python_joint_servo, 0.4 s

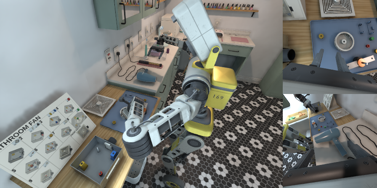R joints 72 72 -70 50 -42 100 -98, 442 -464 241, 14 81 -57, 98 -17 0, 110. L joints 90 64 -113 131 -134 55 63, 407 196 109, 47 -17 -87, -33 -94 0, 40. Torso joints 458. Base. Camera 101 685 773, 29 -71 -64, -93 -38 0
right.servo_j([1.264, 1.262, -1.213, 0.873, -0.738, 1.752, -1.712])
right.gripper.move(0.110)
left.servo_j([1.564, 1.111, -1.980, 2.287, -2.338, 0.968, 1.101])
left.gripper.move(0.040)
torso.move(0.458)
base.move(0.000, 0.000, 0.000)

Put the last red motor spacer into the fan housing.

left.servo_j([1.523, 0.766, -1.914, 2.219, -2.356, 1.084, 1.277])
left.gripper.move(0.044)
